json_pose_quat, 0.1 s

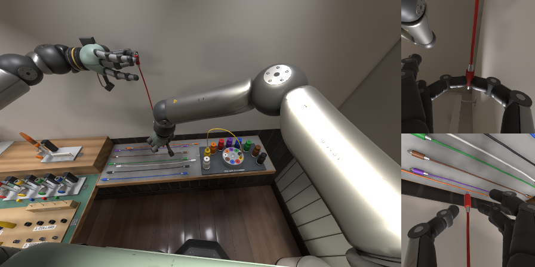R 555 234 991, 37 32 -87, -64 77 1, 29, tips 0 -24 144, 23 41 146, 0 23 147, -23 42 147. L 559 233 1373, 15 -99 0, 99 15 0, 4, tips 0 13 129, 23 -78 145, 0 -9 130, -23 -78 145. Base. Camera 136 11 1513, 69 6 -72, 8 -100 0
{"right": {"position": [0.555, 0.234, 0.991], "rotation": [0.236, -0.326, 0.911, 0.089], "gripper": 0.029, "thumb": [0.000, -0.024, 0.144], "index": [0.023, 0.041, 0.146], "middle": [0.000, 0.023, 0.147], "ring": [-0.023, 0.042, 0.147]}, "left": {"position": [0.559, 0.233, 1.373], "rotation": [0.535, 0.463, 0.537, -0.460], "gripper": 0.004, "thumb": [0.000, 0.013, 0.129], "index": [0.023, -0.078, 0.145], "middle": [0.000, -0.009, 0.130], "ring": [-0.023, -0.078, 0.145]}, "base": [0.000, 0.000, 0.000]}

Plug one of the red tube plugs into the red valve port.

{"right": {"position": [0.559, 0.237, 0.989], "rotation": [0.238, -0.326, 0.911, 0.089], "index": [0.023, 0.040, 0.147], "middle": [0.000, 0.024, 0.147], "ring": [-0.023, 0.041, 0.147]}, "left": {"gripper": 0.000, "thumb": [0.000, -0.003, 0.118], "middle": [0.000, 0.018, 0.107], "ring": [-0.023, -0.077, 0.145]}}
